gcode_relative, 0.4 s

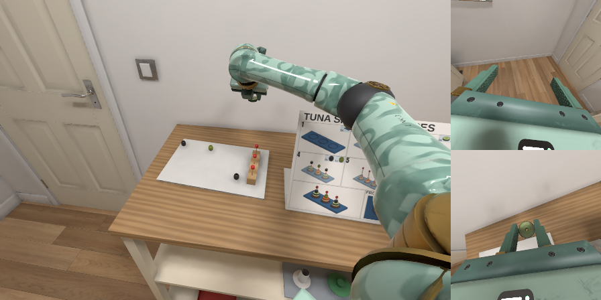R 604 -560 244, 38 -60 -70, -84 -54 0, 32. L 281 573 324, 82 39 -43, 37 -92 -12, 110. Base. Head -38 38. Camera 122 -54 541, 62 -49 -61, -62 -78 0

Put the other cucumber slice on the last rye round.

T1 G91 G1 X0.7 Y-30.5 Z5.9 A0.0 B0.0 C0.8 S27.6
